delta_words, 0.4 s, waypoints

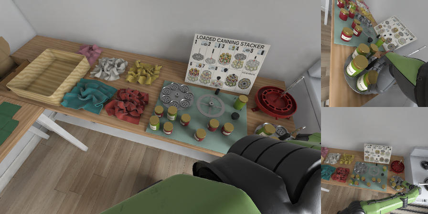R 651 666 205, 9 99 6, -49 0 87, 42, tips 15 18 124, 23 75 126, 7 75 125, -10 43 56. Base. Head -25 57. Camera 764, 0 84 54, 100 0 0

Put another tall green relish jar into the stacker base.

R right 0 open 10t500494500i500506500m500506500r500499501 B501500500 E503497
